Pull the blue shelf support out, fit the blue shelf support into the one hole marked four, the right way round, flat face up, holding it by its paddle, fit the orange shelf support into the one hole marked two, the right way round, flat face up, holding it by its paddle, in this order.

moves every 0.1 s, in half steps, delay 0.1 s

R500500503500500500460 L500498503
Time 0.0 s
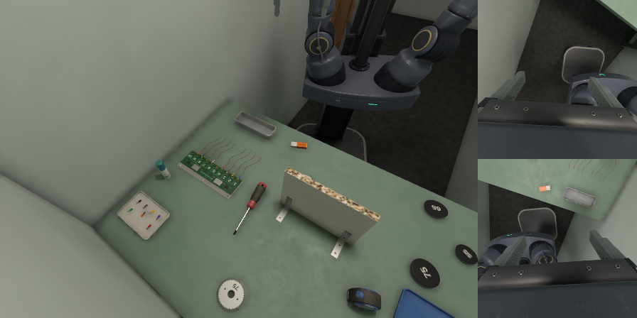C555 R536579420500600500403500525110e562548489 L686597391500600500403500525110e697553467

R504506493499502501460
R511514480497502500460
R521528460493504502460
R531544438490508502460 L500500500
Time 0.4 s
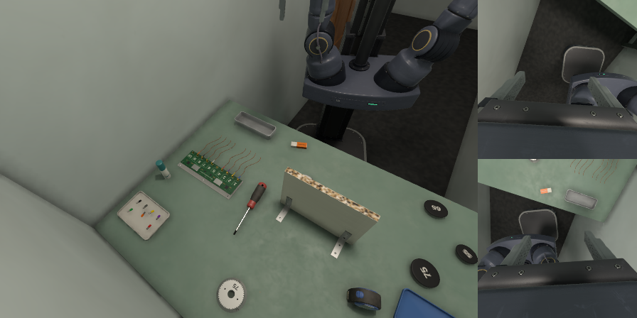C555 R537581417500600499404500527085e563548488 L686597391500600500403500525110e697553467

R539554424489510503460
R541560415486510503460
R541562412485510505473
R541564410485512505500
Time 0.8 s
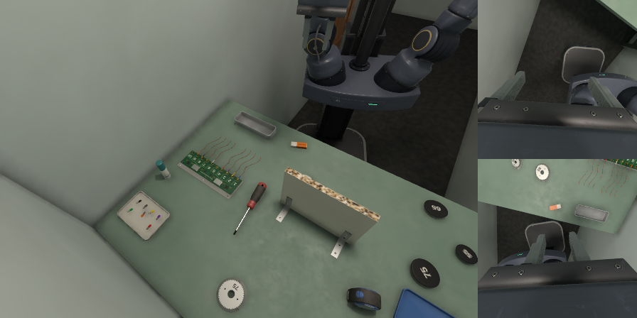C555 R545594400497599490406500533033e571548480 L686597391500600500403500525110e697553467

R541564410485512505500e558512442
R541564410485512505500
R541566410483510506500
R541566410485510508500
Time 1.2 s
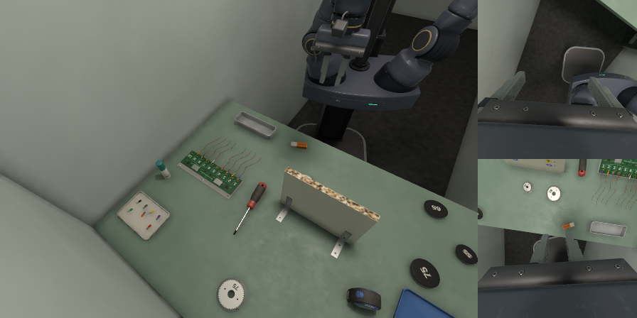C555 R554608380491598481409500542028e583550467 L686597391500600500403500525110e697553467

R540564411486512506500
R538564410486512506497
R536564413486510506500
R536566413486510506500e546550431
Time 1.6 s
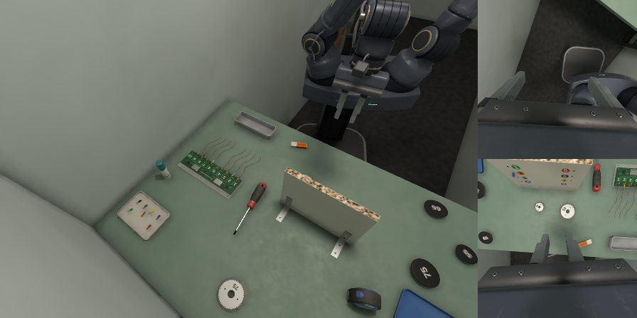C555 R562623360484595474413499549028e593557452 L686597391500600500403500525110e697553467

R534566411486510506500e545558429
R531566411486508506500e538564431
R530568410487508507500
R526568412487508507500
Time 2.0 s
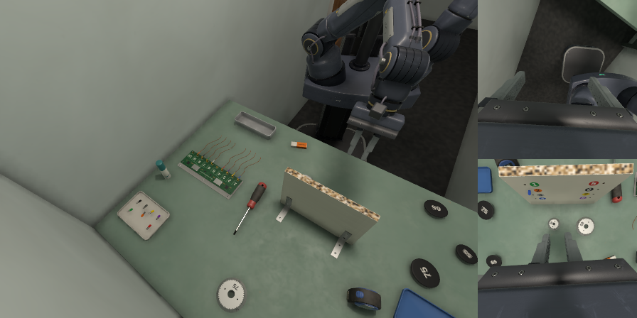C555 R569638341478592467417500555025e602570437 L686597391500600500403500525110e697553467

R520568415489508506500
R515568418490508505500
R504556435492504503500
R496540458
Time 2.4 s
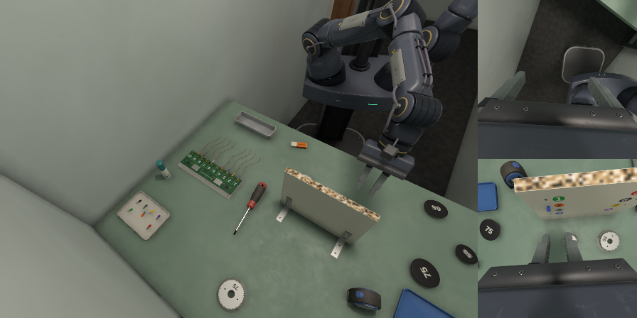C555 R573653323471588463420499561025e605587422 L686597391500600500403500525110e697553467

R494522478497500500500
R497506492
hold
hold
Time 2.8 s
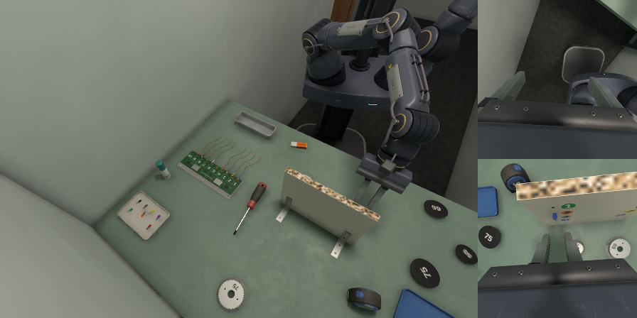C555 R572657318471588462421500561025e603594417 L686597391500600500403500525110e697553467

hold
hold
hold
R497496506
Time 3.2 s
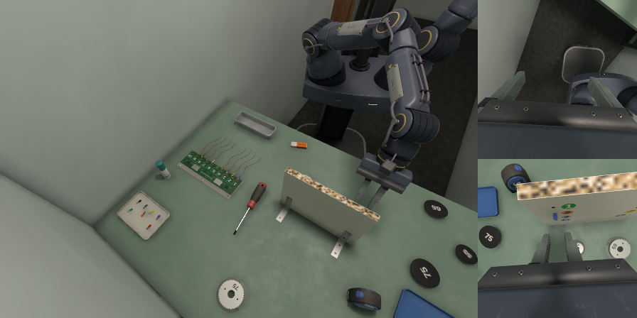C555 R572657318471588462420500561025e603594417 L686597391500600500403500525110e697553467

hold
hold
R497498500500500500496
R496502496
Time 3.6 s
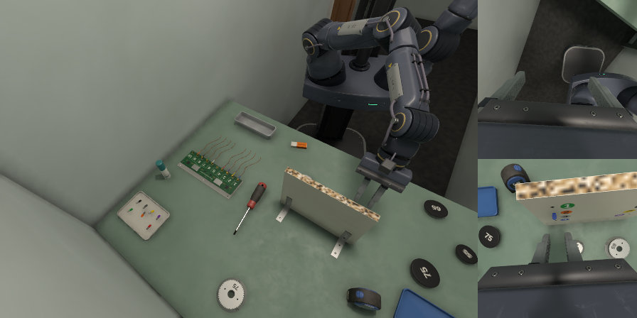C555 R572657318471588462420500561025e603593417 L686597391500600500403500525110e697553467

R493508490500500500492
R488510483
R484510479
R485506483
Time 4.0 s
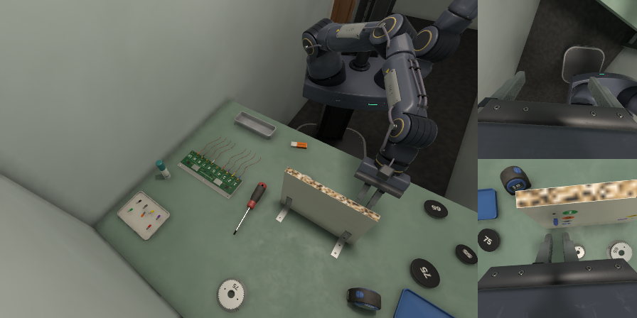C555 R570659315471588462420500561017e601596415 L686597391500600500403500525110e697553467

R490502490
R491500492
R493498493
R494498497
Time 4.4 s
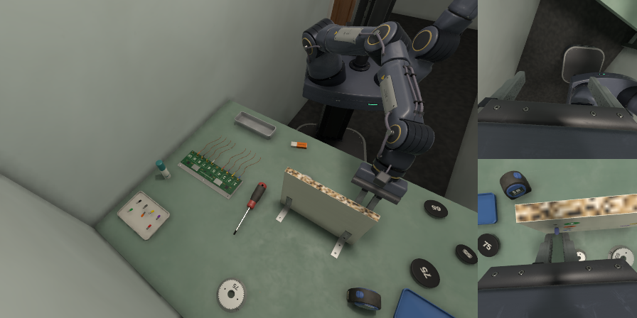C555 R568660312471588462420500561017e597599412 L686597391500600500403500525110e697553467

hold
hold
R499498501499500501483
hold
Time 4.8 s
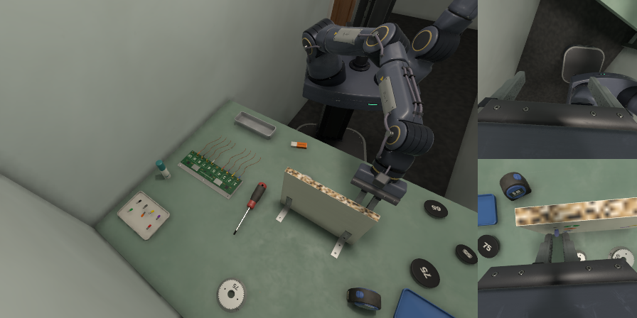C555 R568660312471588462420500561017e597600411 L686597391500600500403500525110e697553467

hold
hold
hold
hold
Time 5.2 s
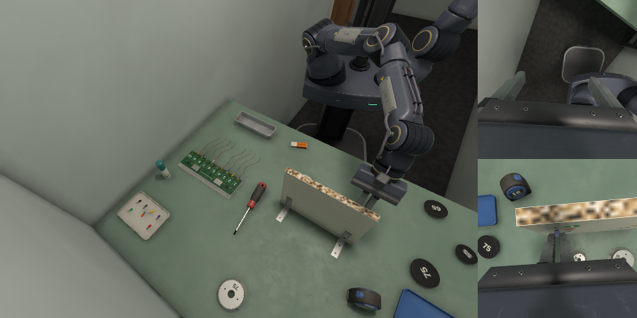C555 R568660312470587461420500561008e597600411 L686597391500600500403500525110e697553467

hold
hold
hold
hold
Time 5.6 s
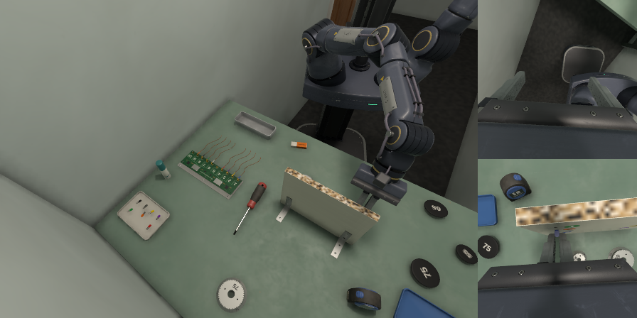C555 R568660312470587462420499561007e597600411 L686597391500600500403500525110e697553467

R503498508
R508498515
R512500519
R515504522
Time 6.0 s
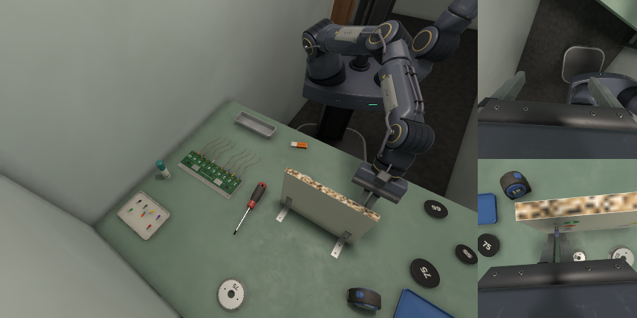C555 R569660313470587461420500561007e598599413 L686597391500600500403500525110e697553467

R513526521
R509548517
R503562511500498500500e517522497
R500558503e510528493
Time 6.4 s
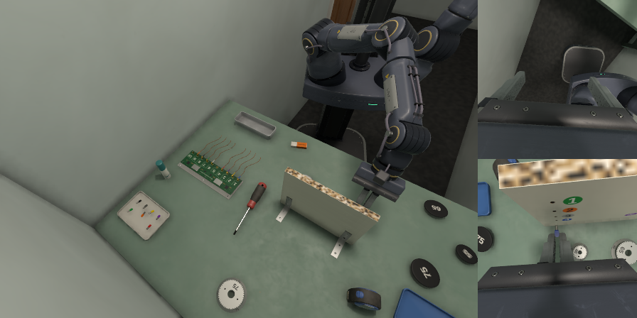C555 R572667317470587461420499560007e603598415 L686597391500600500403500525110e697553467

R494542495e498528487
R490524490
R488510489
R491502492
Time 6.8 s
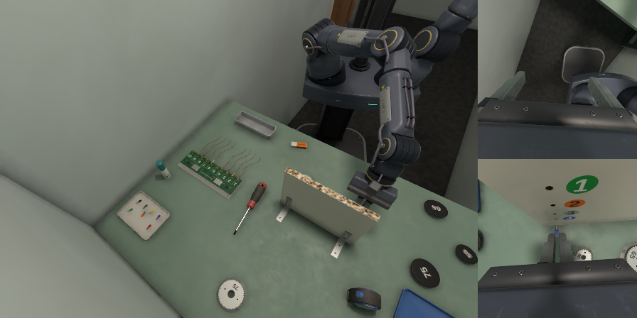C555 R571676315470587461420499560007e603603412 L686597391500600500403500525110e697553467

R494498497
R496498502
hold
hold
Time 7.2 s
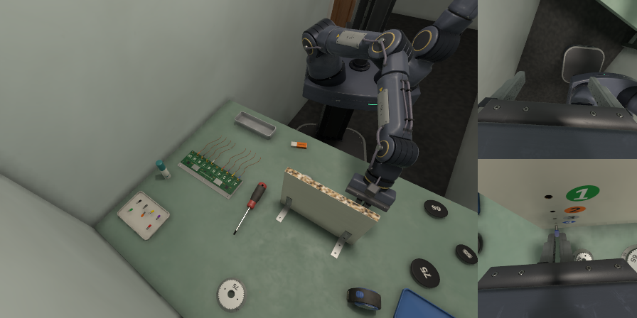C555 R570676314470587461420500560007e602604411 L686597391500600500403500525110e697553467

R497498500
R497498497
R496498496
R494498497
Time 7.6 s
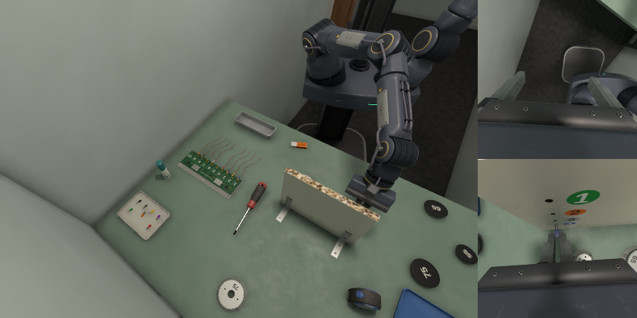C555 R569676313470587461420499560007e601605411 L686597391500600500403500525110e697553467

R496498499
R496498499
R496498499499500499500
hold
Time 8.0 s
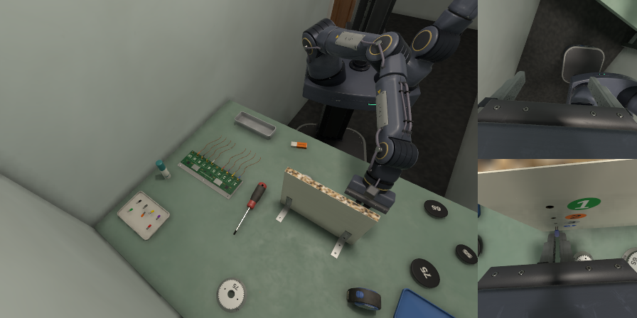C555 R569676313471587461420500560007e600606410 L686597391500600500403500525110e697553467

hold
hold
R497498500
R496498499
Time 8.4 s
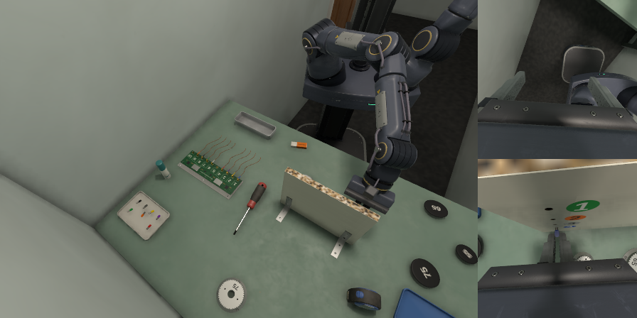C555 R569676312471587461420500560007e600605410 L686597391500600500403500525110e697553467

R494498497
R494498497
R494498497
R494498497
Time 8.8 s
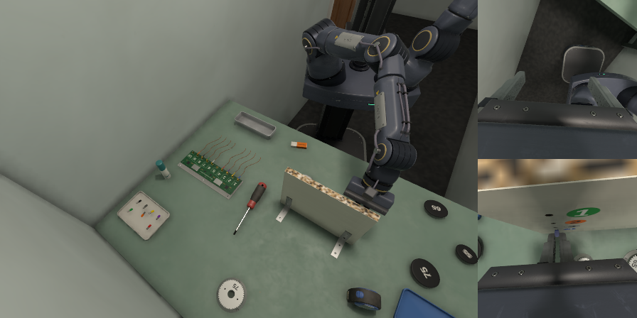C555 R568676312471587461420500560007e599606410 L686597391500600500403500525110e697553467

R494498497
hold
hold
hold
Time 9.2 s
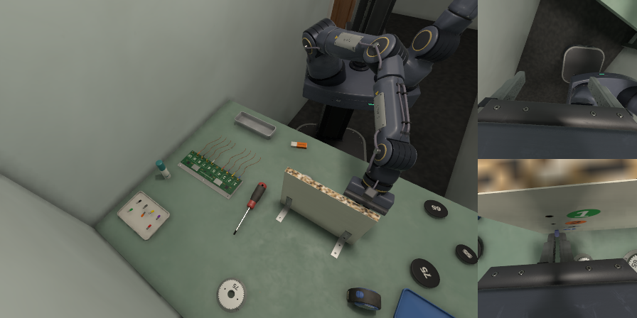C555 R568676312471588461420500560007e598607409 L686597391500600500403500525110e697553467

R496498499499500501511
hold
hold
hold
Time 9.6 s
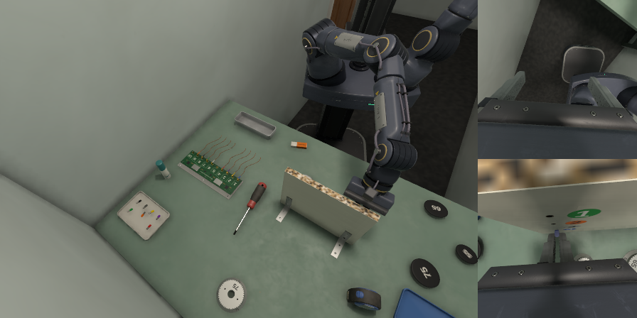C555 R568676312471588461420500560007e598607409 L686597391500600500403500525110e697553467

R499500501
hold
hold
hold
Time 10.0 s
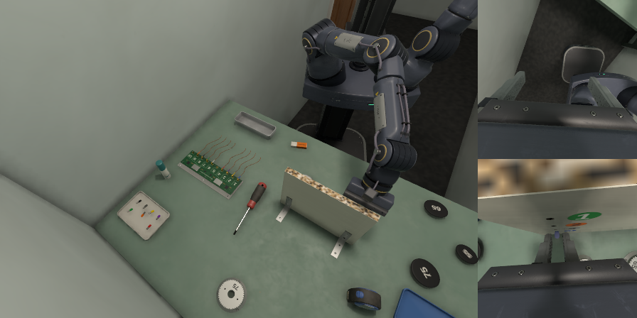C555 R568676311471587461420500560018e598607409 L686597391500600500403500525110e697553467

hold
R508496521501502499500
R513492545503508497500
R506486572505524494500
